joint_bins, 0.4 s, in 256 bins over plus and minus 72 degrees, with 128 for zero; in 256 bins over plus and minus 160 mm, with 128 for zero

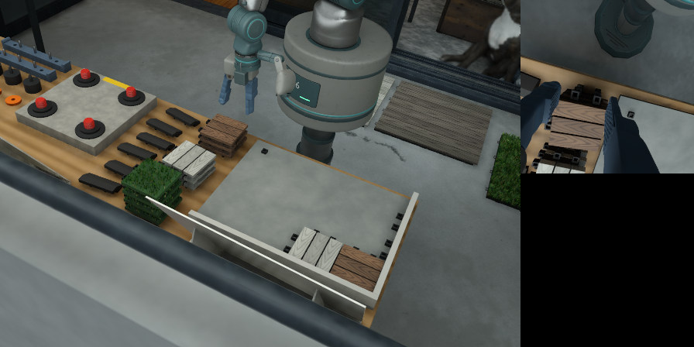R joints -1 29 131 11 22 -27, 420 27 103, -4 7 -100, -31 95 8, 66. Torso joints 282. Base. Camera 1240 804 919, -55 -48 -68, -71 70 8

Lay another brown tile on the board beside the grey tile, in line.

129 133 127 133 124 122 186 128 128 128 128
